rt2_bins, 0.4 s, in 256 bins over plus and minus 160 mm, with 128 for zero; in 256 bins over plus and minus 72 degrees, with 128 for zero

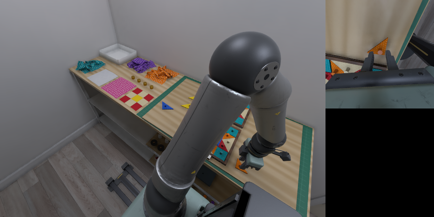R -147 -330 872, 0 0 -100, -33 94 0, 30. Base. Camera -18 87 1486, 43 -54 -72, -79 -62 0

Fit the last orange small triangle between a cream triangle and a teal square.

0 127 128 128 128 128 128 186 128 128 128
